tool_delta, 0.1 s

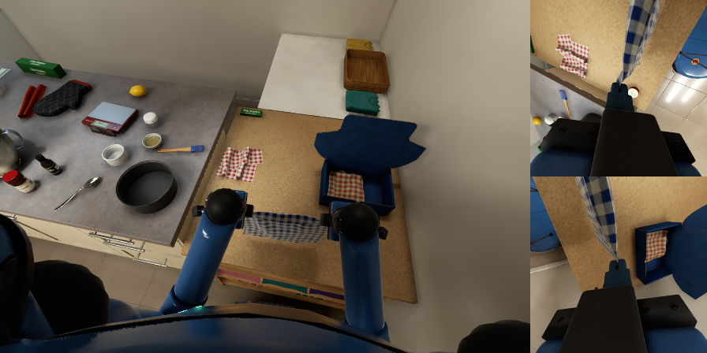R 192 639 271, 5 92 39, 11 -39 91, 2. L -73 639 305, 5 92 39, -11 39 -91, 2. Base. Head 7 56. Camera 938, 0 83 56, 100 0 0

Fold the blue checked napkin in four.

R500499503500500500503 L499501502500500500498 B500500500
